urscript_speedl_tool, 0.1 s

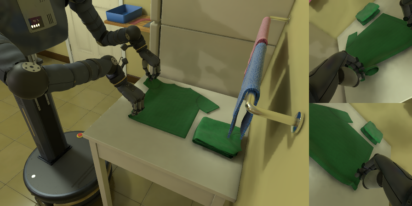R -57 581 702, 0 100 -1, 94 0 -35, 0, tips 14 56 116, 23 50 125, 4 49 124, -12 51 122, -28 53 109. L -2 551 917, 0 100 0, -88 0 48, 0, tips 16 -46 121, 23 -58 125, 5 -56 124, -12 -53 122, -27 -55 109. Base. Camera 1422, 2 61 79, 100 -4 0

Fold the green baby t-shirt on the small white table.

speedl(in_tool([-0.002, 0.019, -0.023, 0.00, 0.00, 0.00]), a=5) # right
rq_move(255) # right
set_thumb([-0.011, -0.009, -0.010]) # right
set_index([0.000, 0.000, 0.000]) # right
set_middle([0.000, 0.000, 0.000]) # right
set_ring([0.000, 0.000, 0.000]) # right
set_little([0.000, 0.000, 0.000]) # right
speedl(in_tool([-0.002, -0.046, -0.044, 0.00, 0.00, 0.00]), a=5) # left
rq_move(255) # left
set_thumb([0.000, 0.000, 0.000]) # left
set_index([0.000, 0.000, 0.000]) # left
set_middle([0.000, 0.000, 0.000]) # left
set_ring([0.000, 0.000, 0.000]) # left
set_little([0.000, 0.000, 0.000]) # left
set_base([0.000, 0.000, 0.00])
